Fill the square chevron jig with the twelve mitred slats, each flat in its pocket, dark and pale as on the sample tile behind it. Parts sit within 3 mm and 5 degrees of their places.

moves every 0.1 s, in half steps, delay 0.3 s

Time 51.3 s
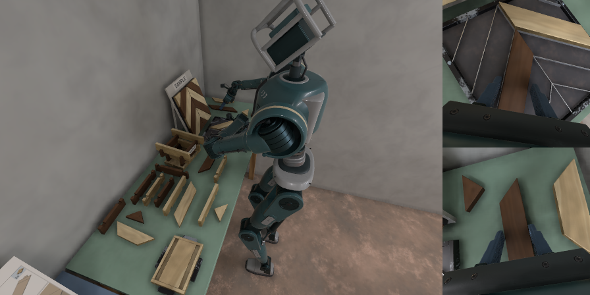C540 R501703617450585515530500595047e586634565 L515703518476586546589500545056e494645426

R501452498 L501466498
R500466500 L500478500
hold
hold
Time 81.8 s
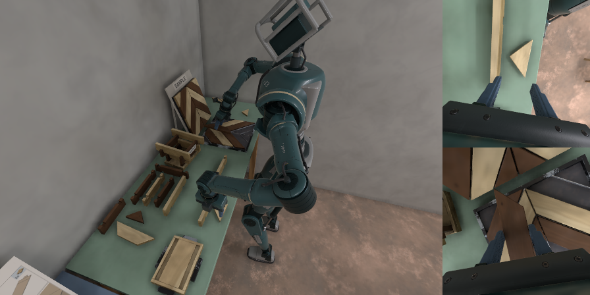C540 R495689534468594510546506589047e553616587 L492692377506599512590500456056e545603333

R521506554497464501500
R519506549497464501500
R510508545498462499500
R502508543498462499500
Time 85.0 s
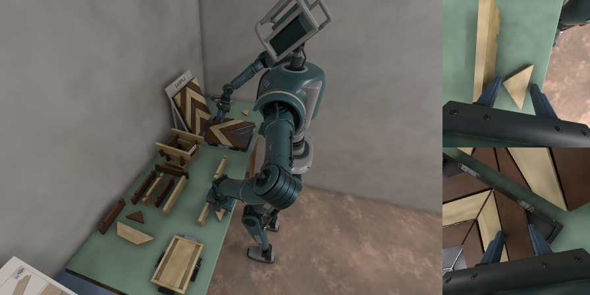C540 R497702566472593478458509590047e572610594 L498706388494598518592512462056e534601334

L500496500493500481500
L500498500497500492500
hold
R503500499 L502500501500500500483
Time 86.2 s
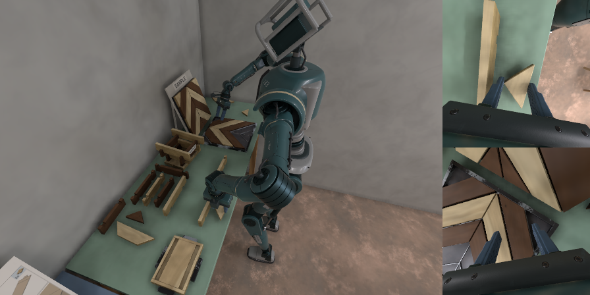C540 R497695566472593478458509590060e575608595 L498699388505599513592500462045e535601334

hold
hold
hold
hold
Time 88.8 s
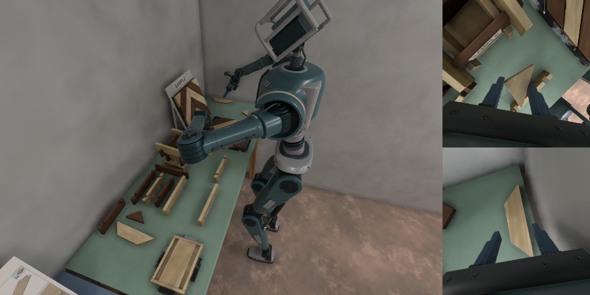C540 R510693644454587519538500592060e588608596 L484680466504599514598493520045e476609387

L536528583502472496500
L491530593502478496500
L458530597
L442528594502496501500
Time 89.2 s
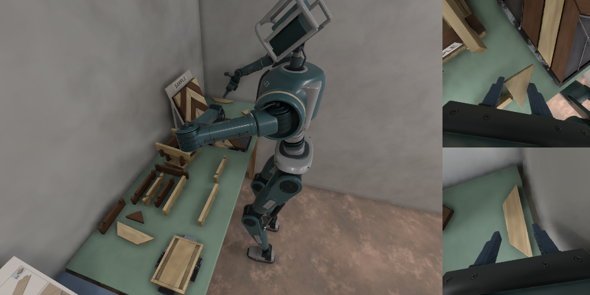C540 R510693644454587519539501592060e588608596 L499684483503599516592491538045e473615407

L432530587
L425532579
L423530563
L429526546
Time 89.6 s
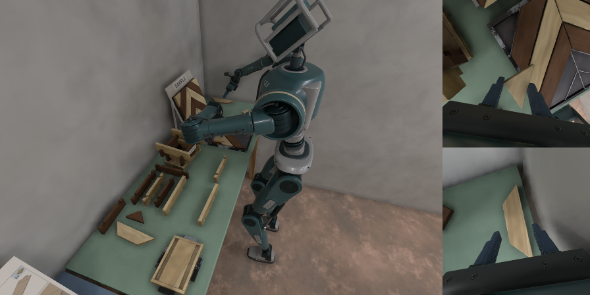C540 R510693644454587519539500592060e588608596 L490691503503599516589490545045e476620424

L447518528
L467512513502500501500
L483506503
hold
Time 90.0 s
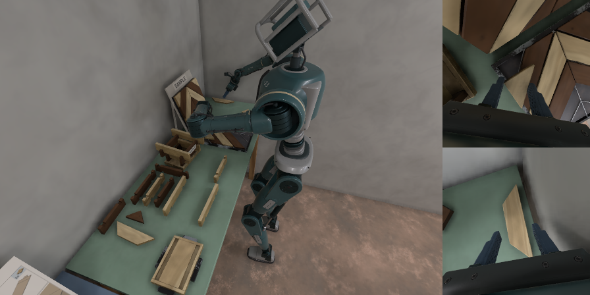C540 R510693644454587519539500592060e588608596 L476697515503599516589490545045e479623434

hold
hold
hold
hold
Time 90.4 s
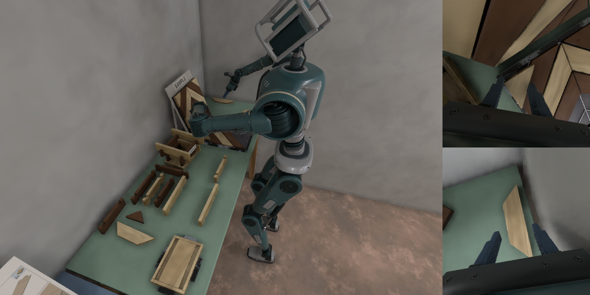C540 R510693644454587519539501592060e588608596 L473698516503598517589490545045e480624435

R489504504 L498506499
R479510508 L498512499500498500500
R472518509 L500520500
R472524509 L500522500
R475530506 L500518500
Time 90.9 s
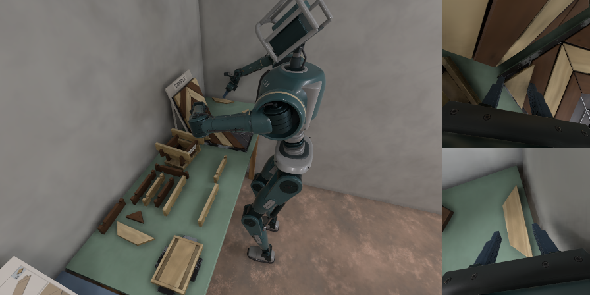C540 R508694645454587519539501592060e585609596 L473699516503598517588490546045e480624435

R482534505 L500510500
R487530505 L496504498
R492524503 L495502497
R496514500 L496502498498500504500
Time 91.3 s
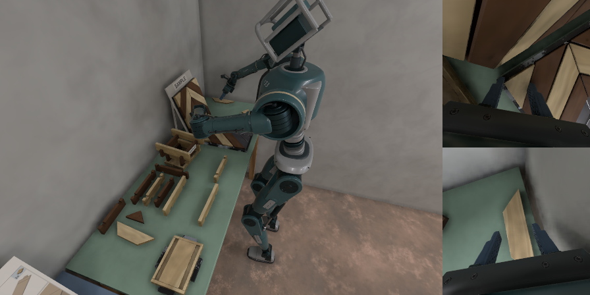C540 R503699646454587519539501592060e579613595 L473703516503598517588490546045e481626436

R500510500 L497504501497500507500
R499504502 L499504502
hold
hold
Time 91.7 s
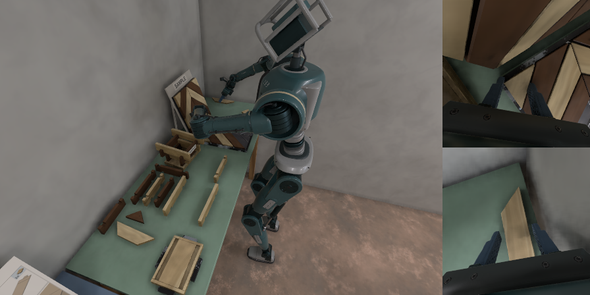C540 R502703647454587519539500592060e575617594 L473703516501599516588492546045e481626436

hold
R500500500500498500479 L497502501502500501510
hold
hold
hold
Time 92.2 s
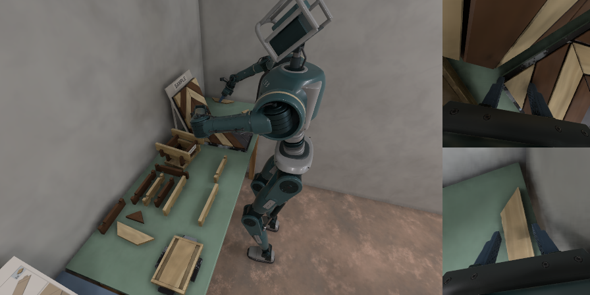C540 R502703647454587519539500592060e574618593 L473703516500599515589493546045e481626436

hold
hold
R500494500 L502494501
R500480500 L503480499
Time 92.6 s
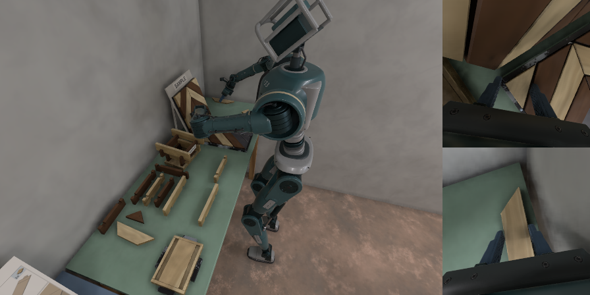C540 R502703647454587519538500592047e574618593 L472704516500599516589493546055e481626436

R499464502 L500468500
R499450502 L498464499
R500458500 L498470499498500499500
R500478500
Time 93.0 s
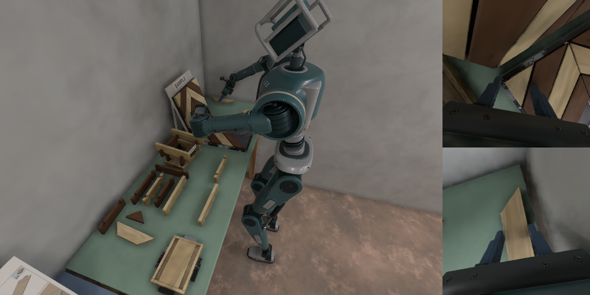C540 R502700647454587519538500592047e576615594 L473700516500599516589493546055e480624436

hold
hold
hold
R512488493501496498500 L508480497
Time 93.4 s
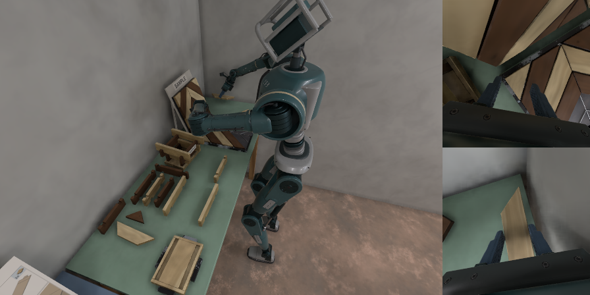C540 R502694647454587519538500592047e578612595 L472696516500599516589493546055e479622435

R526480483503490499500 L519460493
R538476471502480501500 L537438487
R547478462502468501500 L556428480
R552480456503462499500 L564424477
R554482451503460499500 L569428475
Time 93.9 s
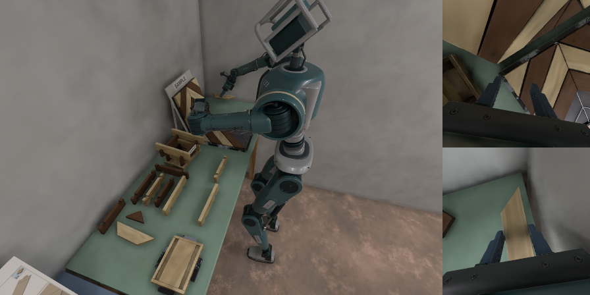C540 R505692645453587518534499594047e585609596 L475691515500599516589493546055e477618433

R551484449502460501500 L575434473
R548486450504460502500 L575440473
R539488450504460502500 L561464478e497476496
R532490451502462501500 L545488484e499486502
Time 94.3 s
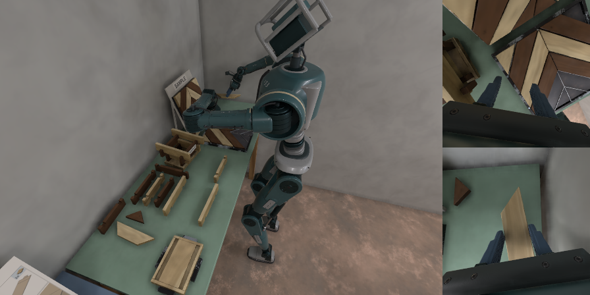C540 R516688635451587506507497600047e600606595 L489675510499599516589493546055e475611428

R521492455503462499500 L524500491
R513494459504460502500
R503496466504460502500
R496500471502462501500
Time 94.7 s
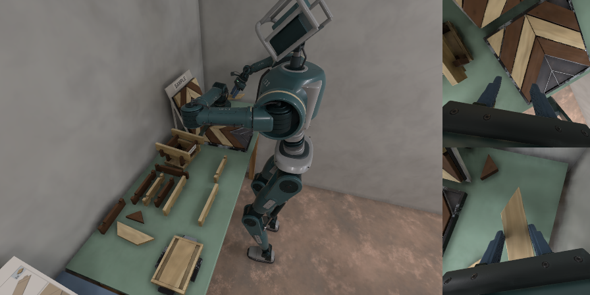C540 R524686624450587494479494597047e608604593 L501669506500599516588493546055e474607428

R489504477502462501500
R489508481503462504500
R492512489503470504500
R492512494502480501500
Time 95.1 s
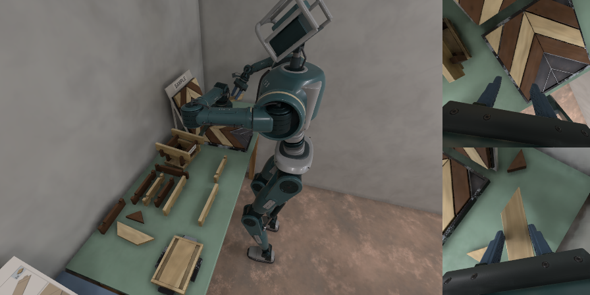C540 R524685617453587482452492587047e606604594 L501668506500599516588493546055e474607428

R495508496500490500500
hold
R502500501
hold
